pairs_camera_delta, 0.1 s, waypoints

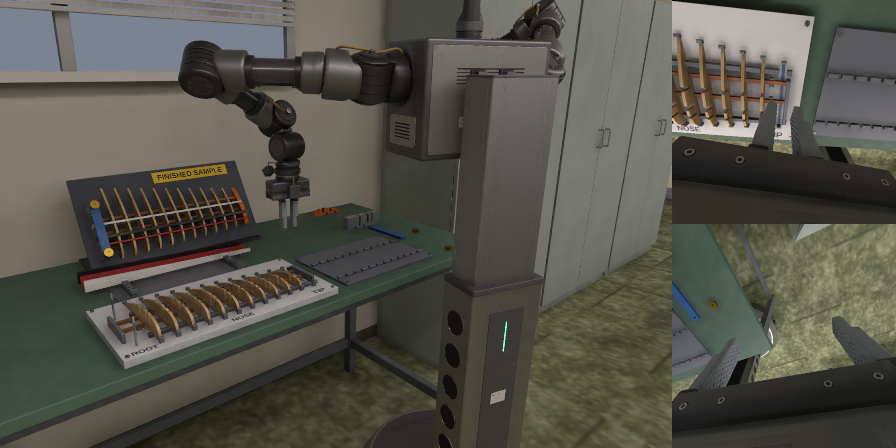R 499 -307 1831, 0 96 30, 86 -15 49, 110. L -130 -4 1361, -1 96 29, 85 -15 51, 18. Base. Camera 1383, 0 -96 -29

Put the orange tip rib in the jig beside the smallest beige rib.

R: position x=+1 y=+0 z=-1 rotation rx=+0.2 ry=-0.1 rz=+0.3 | L: position x=+1 y=+0 z=+0 rotation rx=+0.0 ry=-0.1 rz=+0.2 | base forward=+0 left=+0 turn_left=-5.8
